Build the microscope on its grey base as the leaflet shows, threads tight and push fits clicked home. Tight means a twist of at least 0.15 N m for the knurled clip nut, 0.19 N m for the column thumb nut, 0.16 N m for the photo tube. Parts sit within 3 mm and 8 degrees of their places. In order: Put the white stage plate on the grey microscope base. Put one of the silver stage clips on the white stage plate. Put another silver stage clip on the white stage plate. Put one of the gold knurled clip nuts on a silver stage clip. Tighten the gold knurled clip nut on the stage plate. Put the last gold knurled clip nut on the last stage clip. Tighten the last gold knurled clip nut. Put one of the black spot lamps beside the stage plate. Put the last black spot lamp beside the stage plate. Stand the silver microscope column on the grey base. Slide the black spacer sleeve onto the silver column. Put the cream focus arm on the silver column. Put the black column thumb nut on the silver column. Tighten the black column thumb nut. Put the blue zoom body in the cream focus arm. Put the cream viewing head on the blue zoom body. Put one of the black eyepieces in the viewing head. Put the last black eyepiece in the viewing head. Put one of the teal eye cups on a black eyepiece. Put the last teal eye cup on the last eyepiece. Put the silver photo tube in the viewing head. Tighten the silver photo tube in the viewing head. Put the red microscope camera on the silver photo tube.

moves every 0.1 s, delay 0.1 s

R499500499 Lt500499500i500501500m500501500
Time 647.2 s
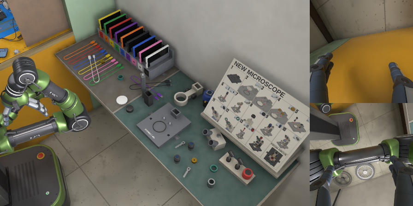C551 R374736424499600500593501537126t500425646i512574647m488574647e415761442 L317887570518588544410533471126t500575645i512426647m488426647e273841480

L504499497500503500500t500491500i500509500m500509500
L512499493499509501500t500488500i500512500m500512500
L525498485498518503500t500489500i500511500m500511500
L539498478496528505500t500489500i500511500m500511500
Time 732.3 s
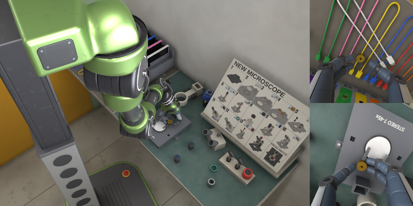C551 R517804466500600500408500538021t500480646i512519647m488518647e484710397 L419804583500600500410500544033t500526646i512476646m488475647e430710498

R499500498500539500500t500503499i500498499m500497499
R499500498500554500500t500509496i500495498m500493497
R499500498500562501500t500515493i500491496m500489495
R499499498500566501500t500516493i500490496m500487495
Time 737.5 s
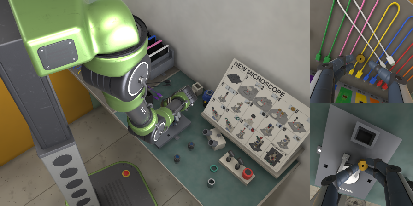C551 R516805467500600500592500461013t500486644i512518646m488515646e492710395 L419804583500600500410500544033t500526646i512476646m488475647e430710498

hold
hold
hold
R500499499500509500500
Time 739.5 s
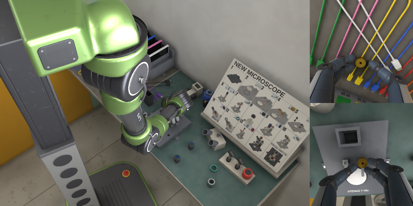C551 R515804467500600500567500426020t500481644i512522647m488514645e487713386 L419811583500600500410500544033t500526646i512476646m488475647e430708503

R500486499t500496501i500501500m500507501
R500490499i500499500 L500499499
Rm500502500
Rt500499500
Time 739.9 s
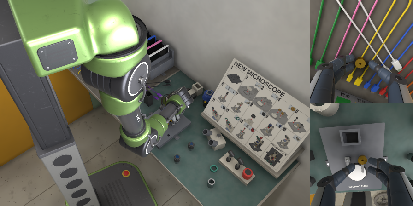C551 R515800467500600500567500426029t500477646i512524647m488522646e486713384 L419812583500600500410500544033t500526646i512476646m488475647e430708504

Rm500501500
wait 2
Lt500491500i500508500m500509500
Lt500498499i500501500m500502499
R500499499 Lt500492498i500505499m500507498
Lt500495500i500505500m500506500
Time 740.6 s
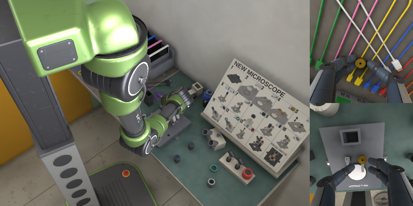C551 R515800467500600500567500426030t500476646i512523647m488523646e486713384 L419812583500600500410500544025t500521645i512479646m488480646e430708504

Lt500497501i500504501m500504501
Lt500502501i500504501m500499501
Lt500499500i500501500m500502500
Lt500492497i500505498m500507498
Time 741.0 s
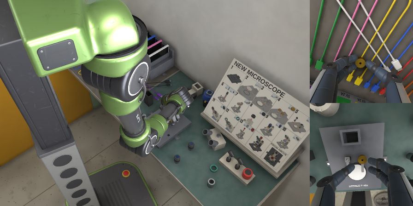C551 R515799467500600500567500426030t500476646i512523647m488523646e486713384 L419811583500600500410500544019t500519646i512483647m488482647e430708504

Lt500486494i500508496m500511496
Lt500489496i500506497m500508497
Lt500490496i500507497m500510496
hold
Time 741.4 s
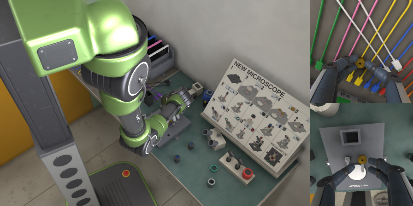C551 R515799467500600500567500426030t500476646i512523647m488523646e486713384 L419812583500600500410500544015t500516644i512484646m488484647e430708504

Lt500490496
Lt500489496
Li500508497m500511496
hold
R500498498500499500500 Lt500488496
R502494496500494498500 L500495499i500509497
R506489492501486496500 L500491498501499500500t500488495m500512495
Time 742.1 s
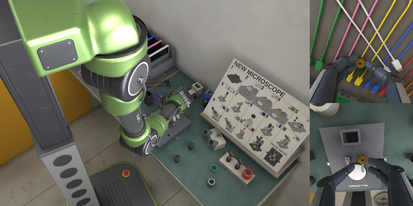C551 R515799466500600500567500426030t500476646i512523647m488523646e486713384 L419812583500600500410500544014t500516644i512485646m488484647e430708504

R512483486501474493500 L505483493505496496500
R519479479501463490500 L513475486509491492500t500487495m500513495
R525478474500455488500 L526468473512486486500
R529480471500450487500 L538465462514484482500t500486494i500511496
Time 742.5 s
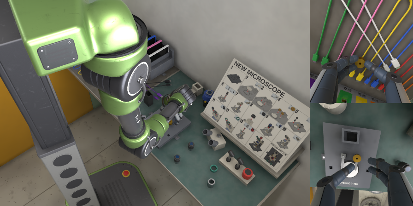C551 R519795463507600502584495445030t500476646i512523647m488523646e485713382 L421807582504600504409502540014t500515644i512485646m488484646e430710496

R531484469499448487500 L548468453514483479500
R533487469499448487500 L553473450512484478500m500514494
R534489469498448487500 L556478449509485478500m500514495
R535489469497448487500 L557481449506487477500
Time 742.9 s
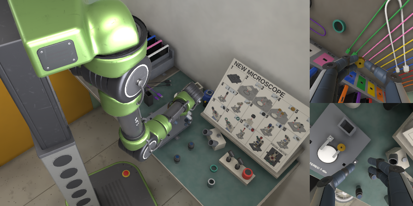C551 R532788452520597512597479509030t500476646i512523647m488523646e485713380 L439795567525594525404520522013t500515644i512485646m488484646e427714465

R536490469497447488500 L558482449502488477500
R536490469496447489500 L558483450498489478500
R537491469495447490500 L560482453494489479500
R538491470494447490500 L562482457491489481500
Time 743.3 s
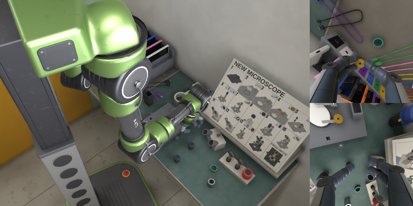C551 R543785444522595523575469558030t500476646i512523647m488523646e485714379 L456790552541585532409540511013t500515644i512485646m488484646e422713454

R539491470492447491500 L567481465487488485500
R539490471491446492500 L571482474484486489500
R540490472490446493500 L575484485481483492500
R540491473490447493500 L576487492479479495500
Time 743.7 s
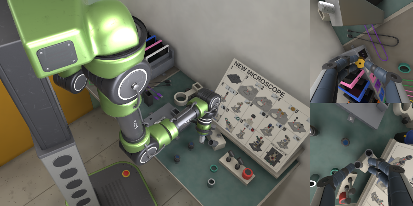C551 R555782434515595528523469592030t500476646i512523647m488523646e486714378 L479783540552580529418556491013t500515644i512485646m488484646e418712454

R540492474489447493500 L572493485478472497500
R538494475488447493500 L563498471478465499500
R537496476487447494500 L544506450480461500500
R535499477487447494500 L525512435483459500500
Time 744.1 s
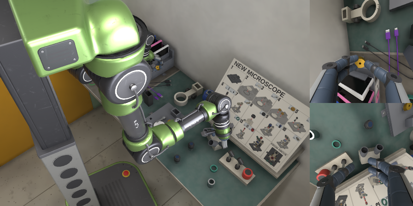C551 R569780425505597524462480590030t500476646i512523647m488523646e489713379 L504780535548584525429554454013t500515644i512485646m488484646e427714469

R531504481487448495500 L509516425485461501500
R526510484487449495500 L501517422485464502500
R519514489488456496500 L498518422485467504500
R512515494491464497500 L498520423484468507500
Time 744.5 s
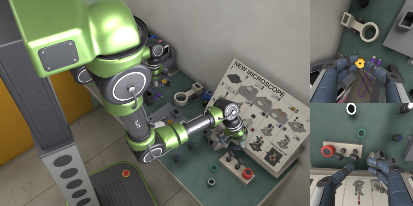C551 R580781418499600510415494553030t500476646i512523647m488523646e491713379 L510785512534590529459542419013t500515644i512485646m488484646e424714467

R506512497494476498500 L498523425481470510500
R503508499496485499500 L500525429479472513500
R500504499498492499500 L502526442480477514500
R500501500 L504525457482482513500
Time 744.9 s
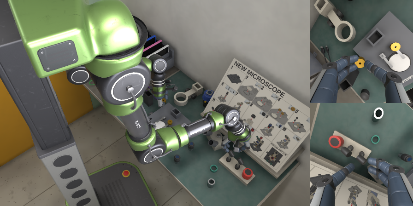C551 R583786416499600500402499520030t500476646i512523647m488523646e492713379 L509793484513598517492518402013t500515644i512485646m488484646e424714469

L504520474486488510500
L502514486490492507500
L501507494
hold
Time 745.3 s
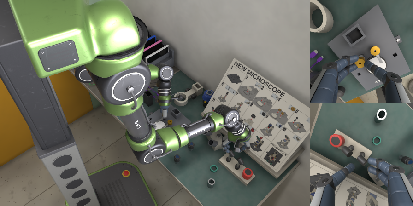C551 R583786416500600500402500518030t500476646i512523647m488523646e492713379 L510800475501600503504503400013t500515644i512485646m488484646e430714470

hold
hold
Lt500488495m500514494
hold
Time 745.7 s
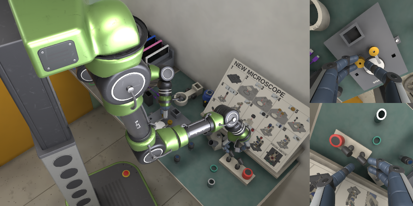C551 R583786416500600500402500518030t500476646i512523647m488523646e492713379 L510800474499600501506501400013t500515644i512485646m488484646e431714470

R499500500 L499500500
L499500501
hold
L499500500
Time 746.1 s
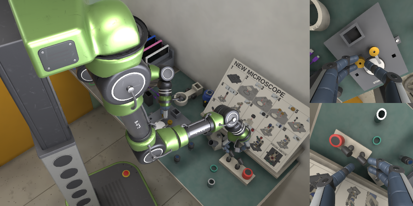C551 R583786416500600500402500518030t500476646i512523647m488523646e492713379 L510801474499600501505501400013t500515644i512485646m488485646e431714471

R499499500
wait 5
L499500501
L499502501501500499500
L499504502
L499505501
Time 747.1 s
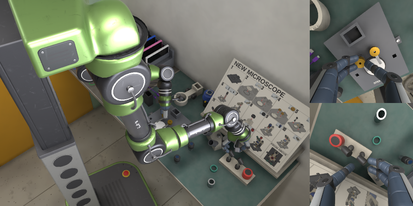C551 R583786417500600500402500518030t500476646i512523647m488523646e492713379 L510801475500600502505502400013t500515644i512485646m488485646e432714471

L499505500
L500505500
L500505500
L500504500
